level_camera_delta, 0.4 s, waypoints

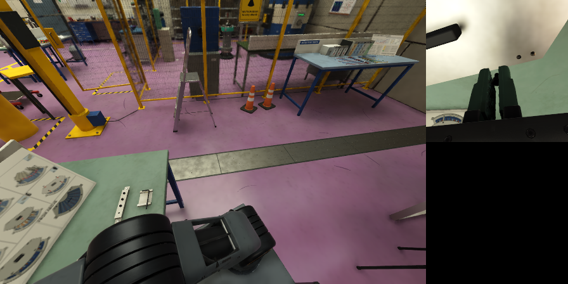R -383 525 -124, -1 100 1, 6 1 -100, 9. Base. Camera 674, 0 71 71, 100 0 0

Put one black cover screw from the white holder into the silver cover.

R503524469500472500491
